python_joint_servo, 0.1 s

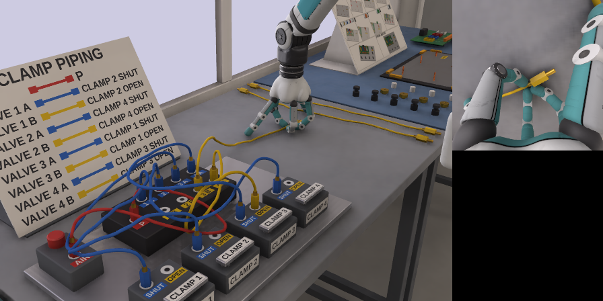R joints 19 66 73 0 41 170, 664 -210 -1, 1 0 -100, -99 17 -1, 10, tips 0 -13 132, 113 -37 129, 8 11 132, -7 10 132, -111 -36 131. Torso joints 802. Base. Camera -2 843 558, 57 -69 -45, -77 -64 -1
arm.servo_j([0.336, 1.148, 1.266, 0.001, 0.719, 2.973])
arm.gripper.move(0.010)
arm.move_thumb(0.000, -0.013, 0.132)
arm.move_index(0.113, -0.037, 0.129)
arm.move_middle(0.008, 0.011, 0.132)
arm.move_ring(-0.007, 0.010, 0.132)
arm.move_little(-0.111, -0.036, 0.131)
torso.move(0.802)
base.move(0.000, 0.000, 0.000)

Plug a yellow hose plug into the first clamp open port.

arm.servo_j([0.336, 1.150, 1.266, 0.001, 0.718, 2.973])
arm.gripper.move(0.000)
arm.move_thumb(0.000, -0.008, 0.132)
arm.move_middle(0.005, 0.007, 0.132)
arm.move_ring(-0.004, 0.006, 0.132)
arm.move_little(-0.113, -0.037, 0.129)
